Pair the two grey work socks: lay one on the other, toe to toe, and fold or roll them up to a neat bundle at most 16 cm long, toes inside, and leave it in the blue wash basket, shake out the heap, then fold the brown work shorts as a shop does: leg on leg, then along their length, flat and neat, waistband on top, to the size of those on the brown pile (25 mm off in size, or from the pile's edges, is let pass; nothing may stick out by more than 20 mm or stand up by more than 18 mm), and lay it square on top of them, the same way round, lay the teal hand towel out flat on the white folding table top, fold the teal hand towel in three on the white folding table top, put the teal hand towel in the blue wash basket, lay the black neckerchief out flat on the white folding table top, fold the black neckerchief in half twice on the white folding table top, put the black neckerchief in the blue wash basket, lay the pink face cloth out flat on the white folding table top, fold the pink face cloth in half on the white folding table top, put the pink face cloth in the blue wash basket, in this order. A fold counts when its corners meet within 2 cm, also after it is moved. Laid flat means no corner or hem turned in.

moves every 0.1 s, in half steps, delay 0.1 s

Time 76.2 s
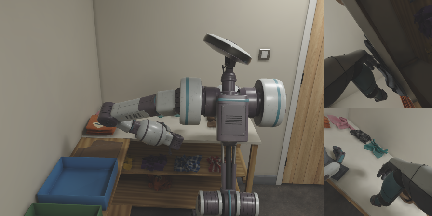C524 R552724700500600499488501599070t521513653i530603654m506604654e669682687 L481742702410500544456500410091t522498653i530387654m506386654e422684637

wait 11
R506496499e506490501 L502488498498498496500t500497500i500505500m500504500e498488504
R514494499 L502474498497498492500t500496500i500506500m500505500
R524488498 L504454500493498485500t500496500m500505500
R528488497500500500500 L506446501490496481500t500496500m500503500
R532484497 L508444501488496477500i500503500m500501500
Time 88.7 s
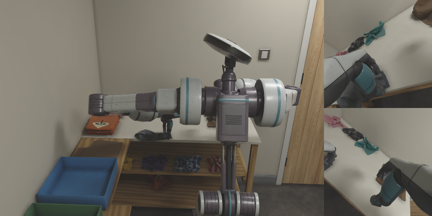C524 R578712698500600500488500599070t521513653i530603654m506604654e695672677 L507751703500600501513501401039t521483653i530420655m506427654e412663624

Li500508499m500505500
L500506498i500507499m500505500
Li500506500m500505500
Li500506500m500505500
Li500506500m500505500
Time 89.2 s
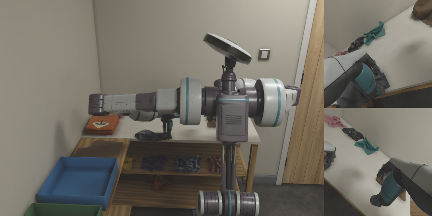C524 R578712698500600500488500599070t521513653i530603654m506604654e695672677 L507751703500600501513501401032t521483653i530428655m506435654e412663624

Li500507499m500504500
Li500508499
Li500507499
Lt501486499i500505498m500502499
Lt502473496i499512494m500506497
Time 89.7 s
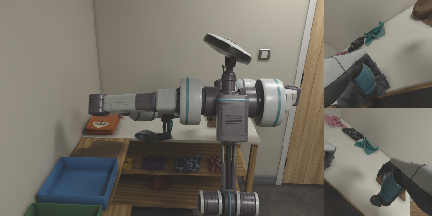C524 R578712698500600500488500599070t521513653i530603654m506604654e695672677 L507751703500600500513500401024t521483653i530437655m506440654e412663624

Lt503462492i499517491m501509495
L500504500t503467491i499517492m501508495
L500504500t503472492i499516493
Lt503472491i499518492
Lt503471491
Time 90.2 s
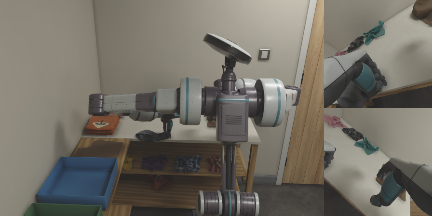C524 R578712698500600500488500599070t521513653i530603654m506604654e695672677 L507751702500600500513500401002t522465652i530443653m507443652e412663624

L500506500t503470490
Lt503469490
hold
L500504500
hold
hold
hold
L500506500
hold
hold
L500504500
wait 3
L500506500
hold
hold
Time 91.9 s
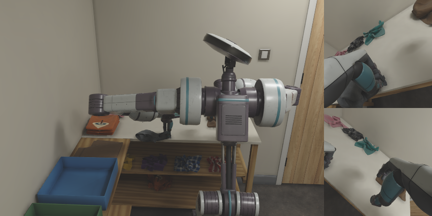C524 R578712698500600500488500599070t521513653i530603654m506604654e695672677 L507751702500600500513500401002t522465652i529443653m507443652e412663624

L500504500
hold
hold
hold
L500506500
hold
hold
L500504500
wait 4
L496496500500500498500
L492490499501500494500
L488482501503502490500
L484474499503502486500
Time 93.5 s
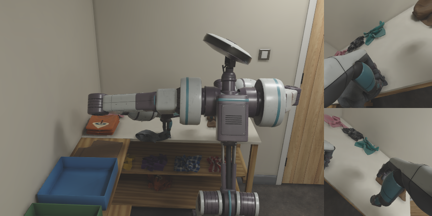C524 R578712699500600500488501599070t521513653i530603654m506604654e695672677 L506749702504600500512500401002t522465652i529443653m507443652e410660621

L480466498502502482500t503469489
L476462498502502480500
L474462500502502480500
L472462500502500480500
L472466500502500478500
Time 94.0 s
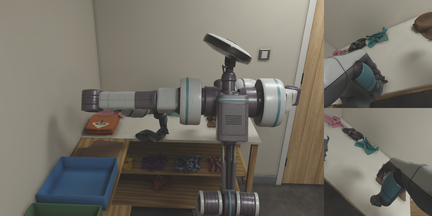C524 R578712698500600500488500599070t521513653i530603654m506604654e695672677 L501740702520598502511500401002t522465652i529443653m507443652e406649607

L470470497502502478500
L468472497502504476500
L468472497502502474500
L466474499502502472500
L464476499500502472500
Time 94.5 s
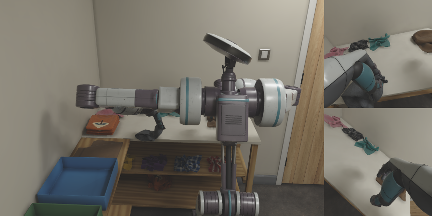C524 R578712698500600500488500599070t521513653i530603654m506604654e695672677 L494732702540591504509500400002t522465652i529443653m507443652e405637593

L464478499500502472500
L466478499500502472500
L470484497502502478500
L478490500501502486500e503474492
L486494499501502488500e502486496
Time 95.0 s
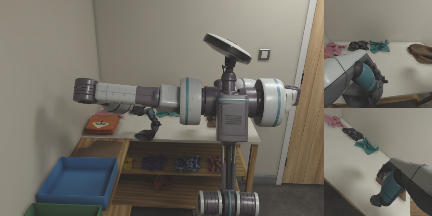C524 R578712698500600500488500599070t521513653i530603654m506604654e695672677 L486726701558581504507500400002t522465652i529443653m507443652e406628586

L486492501501502488500e501492492
L484494499501500490500
L488494499501500492500
hold
L500498500
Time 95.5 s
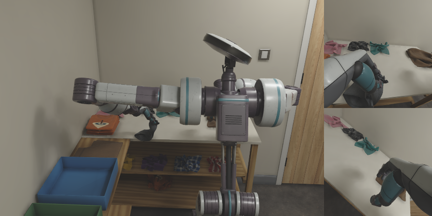C524 R578712698500600500488500599070t521513653i530603654m506604654e695672677 L483725701564577505507501400002t522465652i529443653m507443652e406628583

hold
hold
hold
hold
L502500498
hold
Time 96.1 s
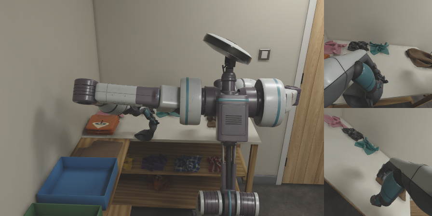C524 R578712698500600500488500599070t521513653i530603654m506604654e695672677 L483725701564577505507501400002t522465652i529443653m507443652e406628583

L502500500
hold
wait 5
L496502500498500498500
L490504501498500496500
L484506501497500494500
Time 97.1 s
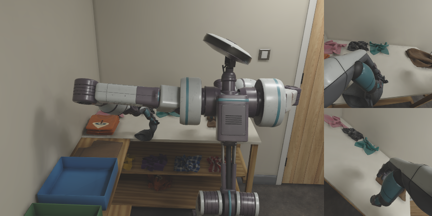C524 R578712699500600500488500599070t521513653i530603654m506604654e695672677 L483725701564576505507500400002t522465652i529443653m507443652e406630583

L478508500497500492500
L474512502495500490500
L474514502495500490500
L472516502495500490500
L472516502495500490500
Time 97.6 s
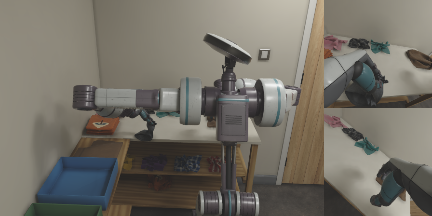C524 R578712698500600500488500599070t521513653i530603654m506604654e695672677 L477728701570571502507496400002t522465652i529443653m507443652e405637580

L474516502495500490500
L474518502495500490500
L474520502495500490500
L476520504495500490500
L478520504493500491500
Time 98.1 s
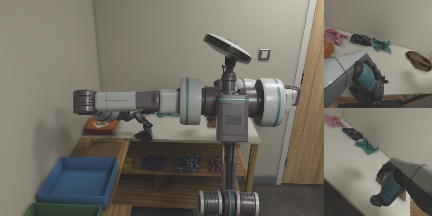C524 R578712698500600500488500599070t521513653i530603654m506604654e695672677 L471732702577564499506491401002t521465652i529443653m507443652e405642580

L478522502493500491500
L478524502495500490500
L480524502495500490500
L482522502495500492500
L486520501495500493500
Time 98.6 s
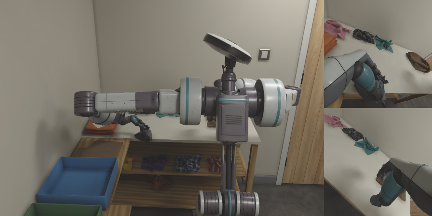C524 R578712698500600500488500599070t521513653i530603654m506604654e695672677 L465737702582557496505485401002t521465652i529443653m507443652e405645584

Re500500500 L488516501497500494500e499514506
L492512501498500496500e500512504
Le500506502
hold
hold
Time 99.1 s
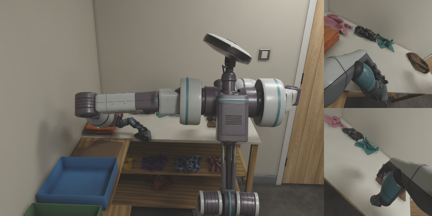C524 R578712698500600500488500599070t521513653i530603654m506604654e695673677 L463740702584553495505483402002t521465652i529443653m507443652e405647586

R500500500
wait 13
Lt503470490
L498500500t502478494i500509496m499498500
L496500500t500507503i501474506m498468507
L494498499t500540502i500442505m499439505
L494498499t500552499i501439501m500439500
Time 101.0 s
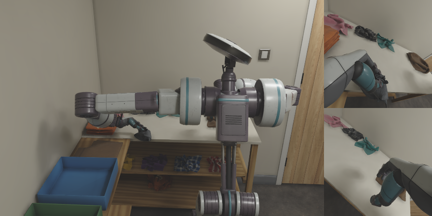C524 R578712698500600500488500599070t521513653i530603654m506604654e695673677 L463740702584553495505483402018t521465654i531429657m505424657e405647586

L494498499i499460496m501462496
L494500499i499478495m501482496
hold
Lm500497499
hold
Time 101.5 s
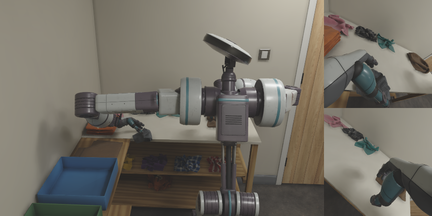C524 R578712698500600500488500599070t521513653i530603654m506604654e695673677 L461740702584553495505483402119t521513652i530371654m506370655e405646585

hold
hold
hold
hold
hold
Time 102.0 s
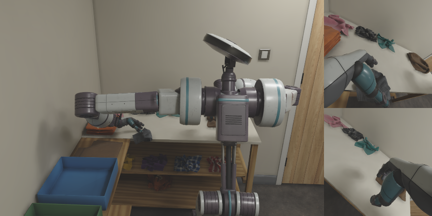C524 R578712698500600500488500599070t521513653i530603654m506604654e695673677 L461740702584553495505483402119t521513652i530370653m506370654e405646585

hold
hold
hold
hold
hold
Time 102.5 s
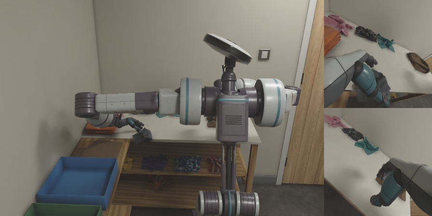C524 R578712698500600500488500599070t521513653i530603654m506604654e695673677 L461740702584553495505483402119t521513652i530370653m506370654e405646585

L498498500
L496492502500500502500
L494484503501500506500
L492472503503502512500
L490464501502504518500
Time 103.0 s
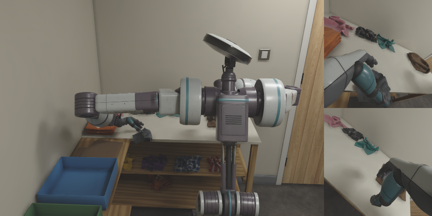C524 R578712699500600500488500599070t521513653i530603654m506604654e695673677 L460738703583556495505483402119t521513652i530370653m506370654e405645583

L490464501502506522500
L490468503504506524500
L492476503506506527500
L492482501505506531500
L492486499505506531500
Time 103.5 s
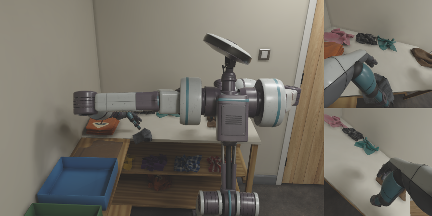C524 R578712698500600500488501599070t521513653i530603654m506604654e695673677 L457731703569572493504488401119t521513652i530370653m506370654e405640579

L492486497505506531500e501482486
L494486497505506533500e501482486
L494488497505508533500
L496492498505508533500
L496490498505506533500
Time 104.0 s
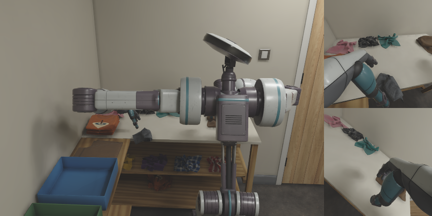C524 R578712698500600500488501599070t521513653i530603654m506604654e695672677 L455728702546589494501493400119t521513652i530370653m506370654e406635577

L496492496507506533500
L497492494507506533500
L499494492505506531500
L499494492505506531500
L501498492505506529500
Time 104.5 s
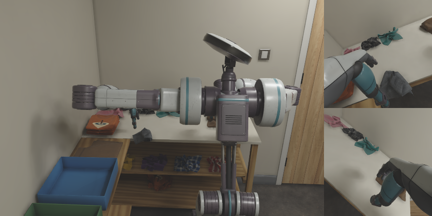C524 R578712698500600500488500599070t521513653i530603654m506604654e695672677 L453726701519598497497497400119t521513652i530370653m506370654e406632575

L501498494504506526500
L502498496504504520500
L500500496503502514500
hold
hold
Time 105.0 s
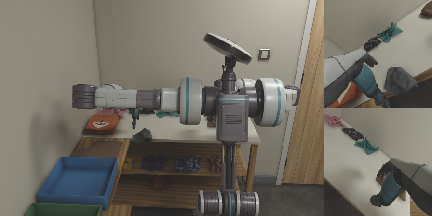C524 R578712699500600500488500599070t521513653i530603654m506604654e695672677 L452726700500600500494500400119t521513652i530370653m506370654e406632575

hold
hold
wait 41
L506500499
L512500495
L521500492
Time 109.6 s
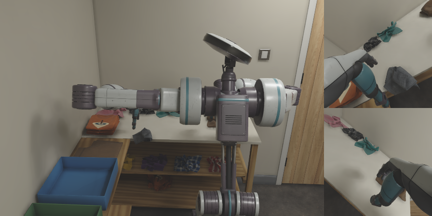C524 R578712699500600500488500599070t521513653i530603654m506604654e695672677 L453726699500600500494500400119t521513652i530370653m506370654e406632575

L525502490
L529504487e500510500
L533504485
L535504485
L535506485
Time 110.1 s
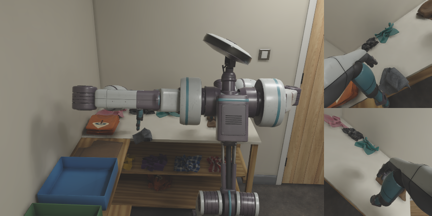C524 R578712698500600500488500599070t521513653i530603654m506604654e695672677 L461727696500600500494500400119t521513652i530370653m506370654e406633576

L534508483
L534508483
L532508483
L532510483
L530510483
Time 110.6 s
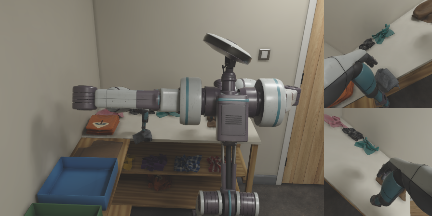C524 R578712698500600500488500599070t521513653i530603654m506604654e695672677 L470729692500600500494500400119t521513652i530370653m506370654e406634577

L532512483
L534512481
L536516479
L534518479
L532520481
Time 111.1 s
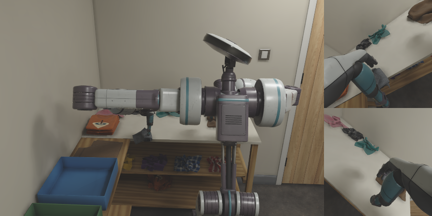C524 R578712698500600500488500599070t521513653i530603654m506604654e695672677 L478733687500600500494500400119t521513652i530370653m506370654e405635580

L528522482
L522524484
L511526489
L499528492e498510500
L484528497
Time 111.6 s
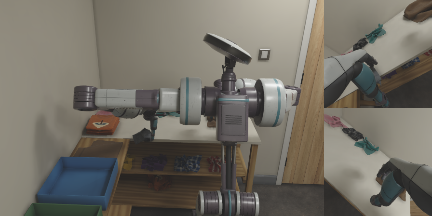C524 R578712699500600500488500599070t521513653i530603654m506604654e695673677 L483739683500600499494499400119t521513652i530370653m506370654e405638583

L474526498
L470518499
L468508501
L466502501
L462502501
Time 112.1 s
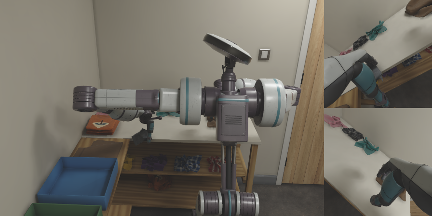C524 R578712699500600500488500599070t521513653i530603654m506604654e695673677 L475743683500600499494499400119t521513652i530370653m506370654e405636579

L460502500
L460502500
L458502500
L458502500
L460504500
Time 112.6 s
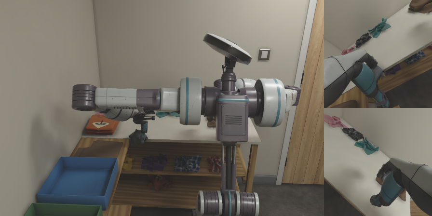C524 R578712698500600500488500599070t521513653i530603654m506604654e695673677 L465744683500600500494500400119t521513652i530370653m506370654e406632574

L458504500
L458506500e503492486
L458508500500500500500m500499500e503494488
L462508501e503494492
L466504499e503490492
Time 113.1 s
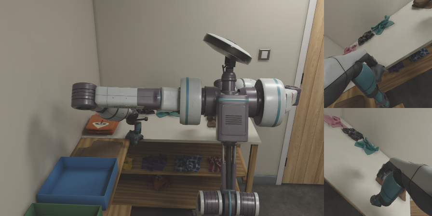C524 R578712698500600500488500599070t521513653i530603654m506604654e695673677 L454745683500600500494500400119t521513652i530370653m506369654e407629571

L472496502
L476486504
L481476506m500501500
L487466511
L493464513
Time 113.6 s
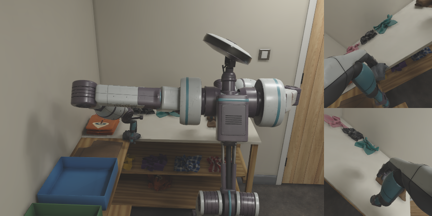C524 R578712698500600500488500599070t521513653i530603654m506604654e695672677 L448741684500600500494500400119t521513652i530370653m506370654e408625569

L497466514
L502470518
L504470522
L506474525
L506478523
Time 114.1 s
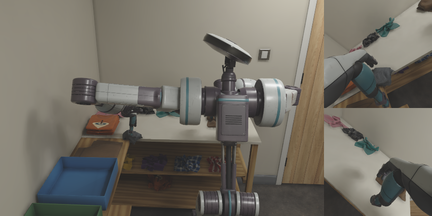C524 R578712698500600500488500599070t521513653i530603654m506604654e695672677 L449732689500600500494500400119t521513652i530370653m506370654e408623570

L506486519
L505490512
L503494506
hold
hold
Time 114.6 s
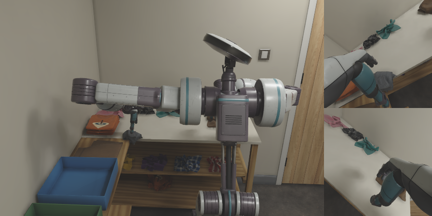C524 R578712698500600500488500599070t521513653i530603654m506604654e695672677 L450730692500600500494500400119t521513652i530370653m506370654e408624572

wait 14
L498500502500506500500t500491501i500506501m500504500
L496500502500512500500t500487501i500510501m500507500e500498500
L492498503500518500500t500486501i500511501m500510500
L490498503498522500500t500488500i500510500m500511500
L488498503498528500500t500489500i500510500m500511500
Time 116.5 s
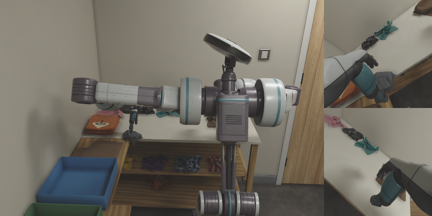C524 R578712698500600500488500599070t521513653i530603654m506604654e695672677 L448730693500600500484500401099t522499653i530382655m506379654e408622573

L488496505500532500500t500489500i500511500m500511500
L486494505500534498500t500492500i500511500m500510500
L486494505500534498500t500494500i500510500m500510500
L483496507500534498500t500496500i500504500m500511500
L485496507500534500500t500497500i500505500m500505500
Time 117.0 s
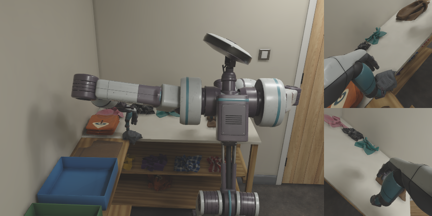C524 R578712699500600500488500599070t521513653i530603654m506604654e695672677 L445728694500600500457500410069t522486653i530398655m506396654e408621575

L486494505500534500500t500501500i500501500m499500500
L486494505500534500500t500493500i500506500m500501500
L486496505500534500500t500499500i500501500
L486496505498534500500t500497500i500502500
L486496505498534500500t500501500i500499500m500502500
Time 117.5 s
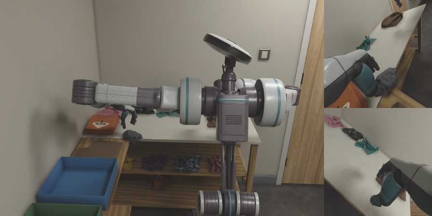C524 R578712698500600500488500599070t521513653i530603654m506604654e695672677 L441727695500600500432500427060t522482653i530403655m506400654e406628577

L485494507500534498500
L485496507500534500500
L484496505498534500500
L486496505498534500500
L485494507500534500500
